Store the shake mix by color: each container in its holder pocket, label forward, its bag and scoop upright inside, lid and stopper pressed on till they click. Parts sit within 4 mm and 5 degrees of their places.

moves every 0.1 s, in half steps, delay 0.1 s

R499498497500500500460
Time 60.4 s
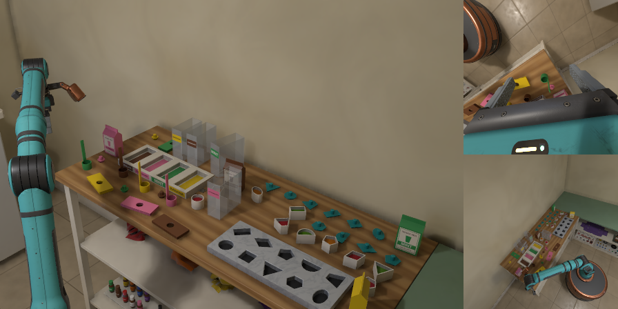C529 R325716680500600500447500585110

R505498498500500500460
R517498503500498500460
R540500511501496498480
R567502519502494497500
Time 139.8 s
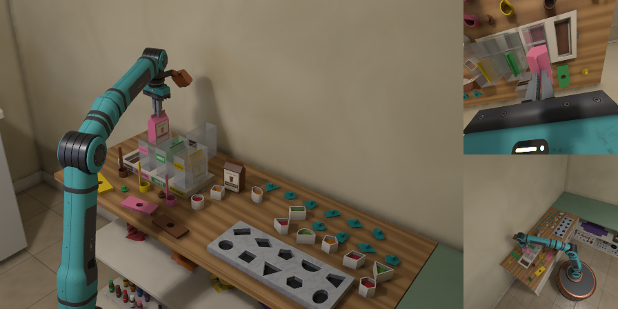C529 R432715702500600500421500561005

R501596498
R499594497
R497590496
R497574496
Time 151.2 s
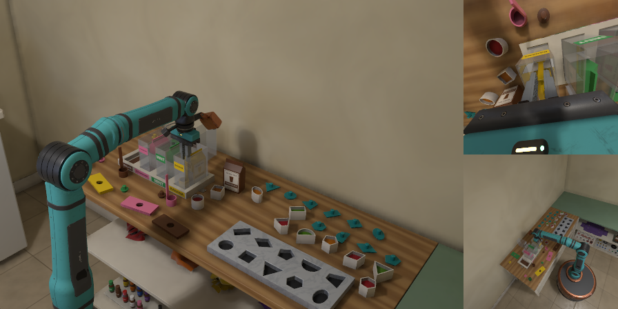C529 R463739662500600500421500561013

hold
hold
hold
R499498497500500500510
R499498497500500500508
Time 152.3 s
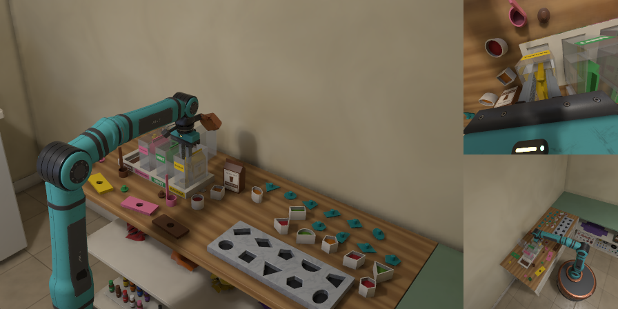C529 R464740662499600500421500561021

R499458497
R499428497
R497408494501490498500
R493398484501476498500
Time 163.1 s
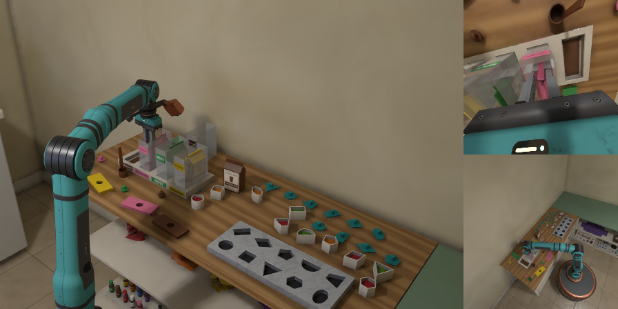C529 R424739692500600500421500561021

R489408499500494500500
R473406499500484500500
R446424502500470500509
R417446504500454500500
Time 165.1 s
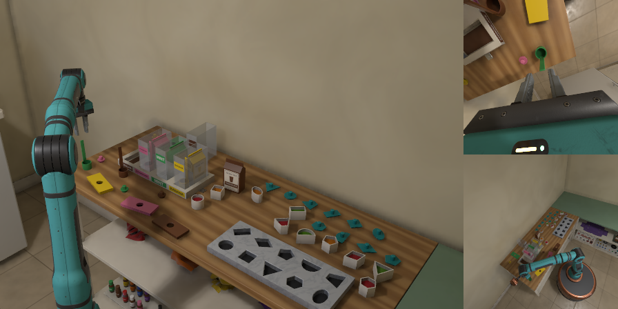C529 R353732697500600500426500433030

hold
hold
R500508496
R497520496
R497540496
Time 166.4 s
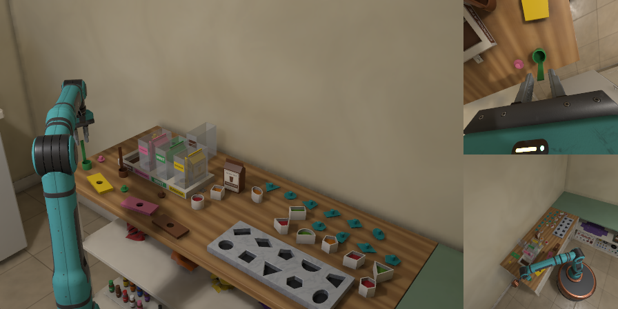C529 R352743697500600500426500433030

R499496497500502500495
R499498497500500500500
R499498497500500500495
hold
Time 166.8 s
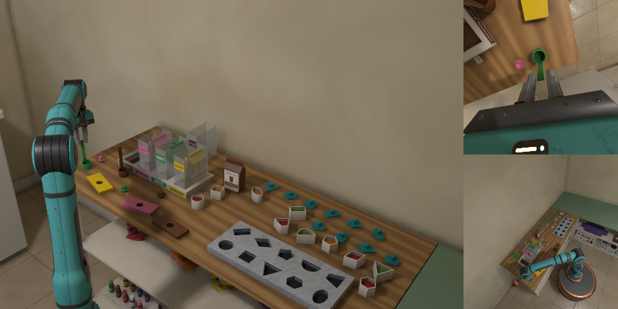C529 R352743697500600500425500434017

R499496497500500500495
hold
R501498498501500498496
hold
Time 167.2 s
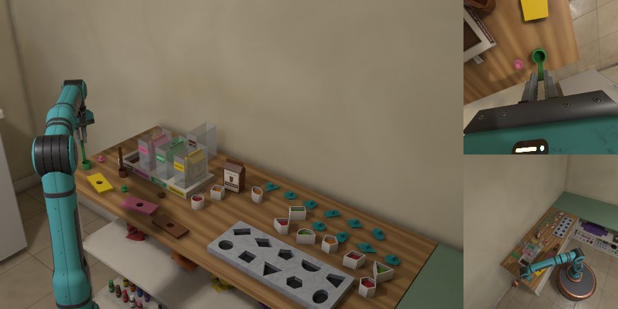C529 R352743697499600500425499434013

R499496497500500500496
R499496497500500500500
hold
hold
R499484497
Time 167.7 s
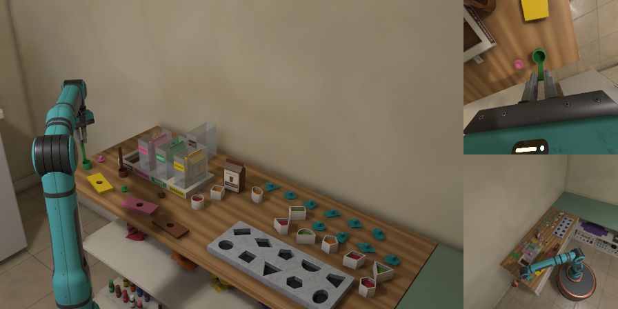C529 R352743697500600500425500434013

R500468496
R505436496500502500500
R515408494500506500500
R533384491500514500500
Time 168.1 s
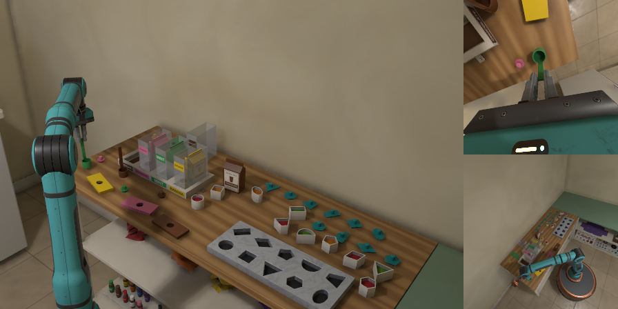C529 R352738697500600500425500434013

R552372486500522500500
R575372480500532500500
R594380475500540500500
R611394471500548500500
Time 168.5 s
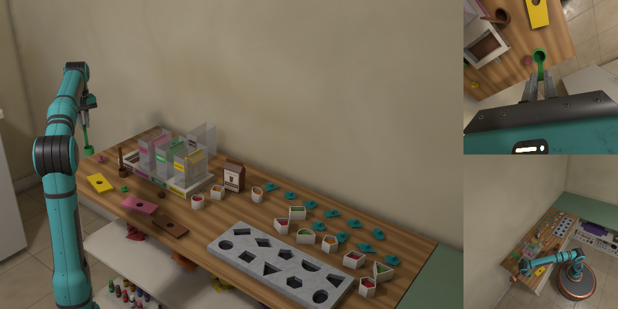C529 R360720695499600500418499443013

R623406468501554498500
R632418466501558498500
R637428465501560498500
R641438465498562499500
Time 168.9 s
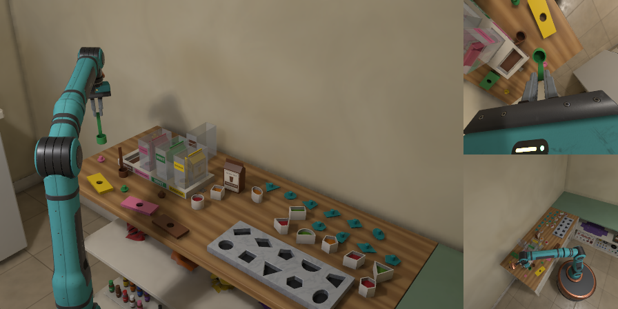C529 R379706691499600500405499468013

R644446464498562499500
R646450465498562499500
R647450463499562497500
R647450463499564497500
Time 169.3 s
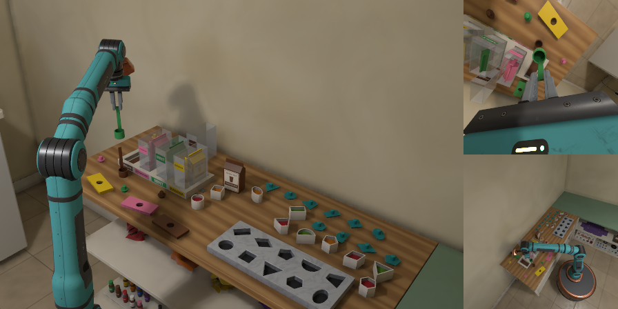C529 R401697687499600500400499500013

R647452463499564497500
R649454464501564498500
R647462463501562498500
R634478465501558498500
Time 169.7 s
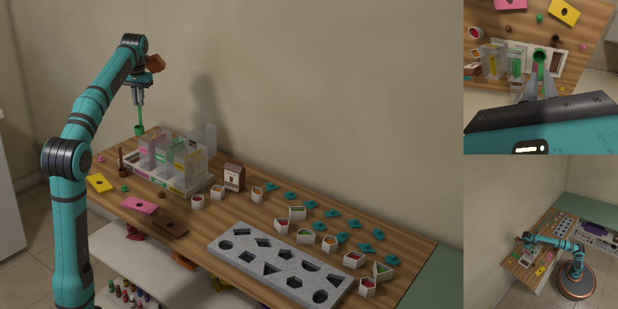C529 R423690682499600500406499533013

R618500470498550499500
R589530477498538499500
R562552484498526499500
R535560490
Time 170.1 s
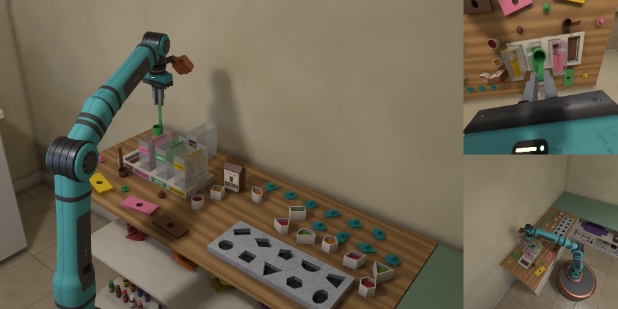C529 R441691678499600500418499557013

R516552493501508498500
R505534496
hold
R499506497
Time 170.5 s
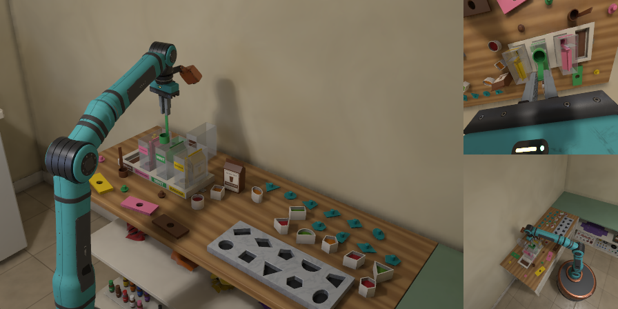C529 R444699677500600500420500561013

hold
hold
hold
R499502497
R501506498
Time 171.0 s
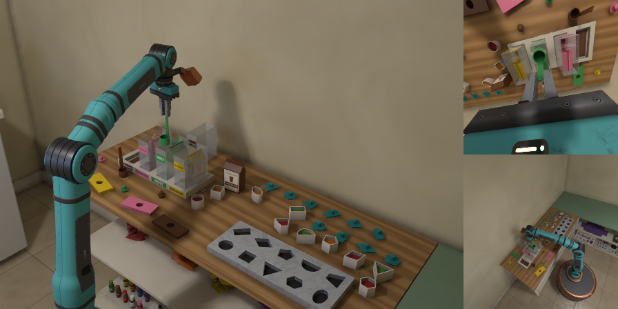C529 R444699677500600500420500561013

R501514498
R499520497
R499530497
R497540496
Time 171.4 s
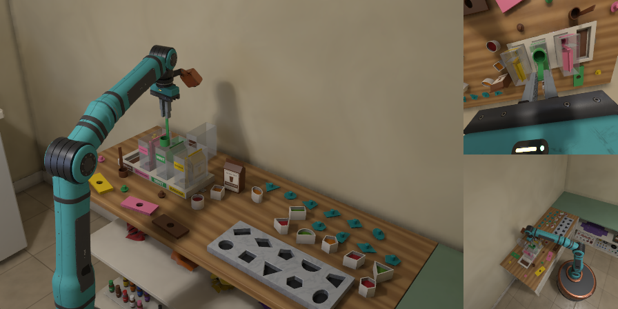C529 R444702677500600500420500561013

R497554496
R498568495
R497580494
R497590494
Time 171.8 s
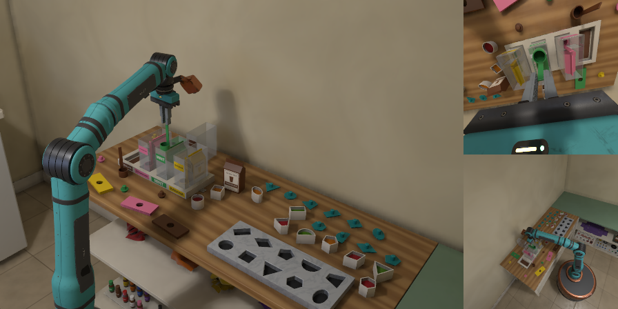C529 R444710677500600500420500561013

R497596494
R497598496
R499596497
R499588497
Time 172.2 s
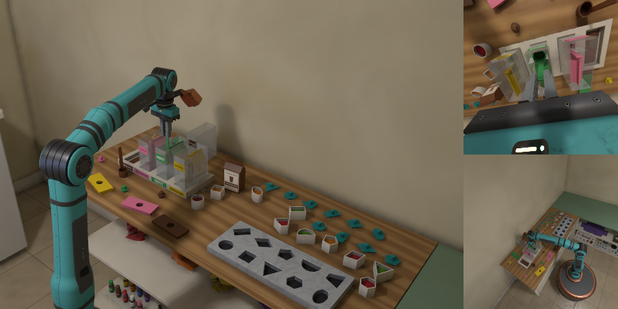C529 R443725677500600500420500561013

R499572497
R499554497
R499536497
R499526497
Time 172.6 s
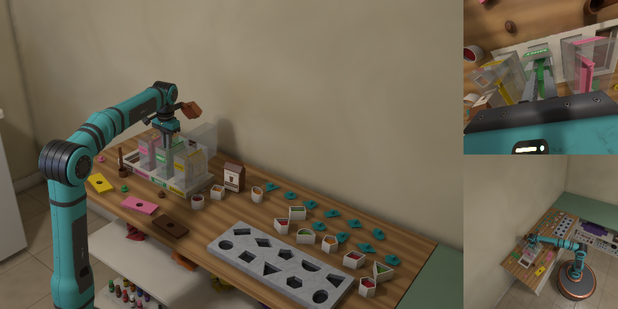C529 R443737677500600500420500561013

hold
hold
hold
R499498497
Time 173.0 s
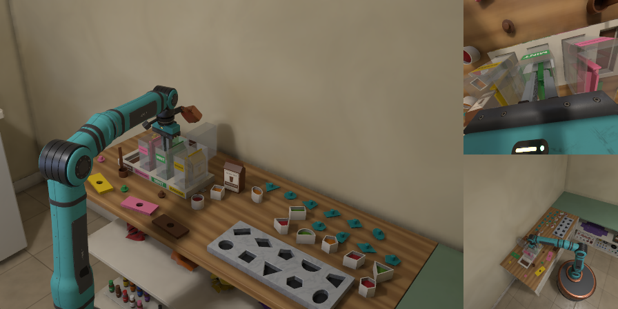C529 R443739677500600500420500561013

hold
hold
R499498497500500500510
R499498497500500500508
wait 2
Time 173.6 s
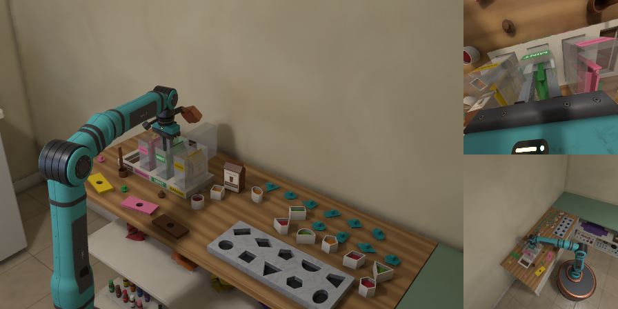C529 R443740677500600500420500561021

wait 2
R499490497
R499480497
R499456497
R499428497500498500500
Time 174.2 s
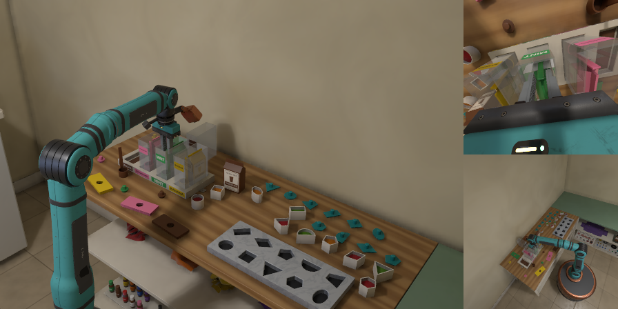C529 R443738677500600500420500561021

R499410506500490500500
R499404518500474500500
R498416536500452500540
R497438554500430500540
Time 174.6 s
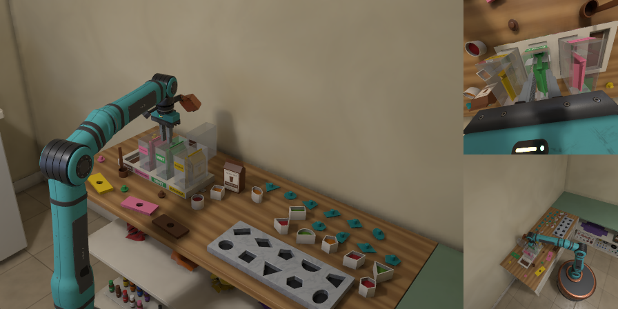C529 R443724679500600500415500552029

R495460566500412500536
R495480573500404500500
R495492575500400500500
R494500577502400501500
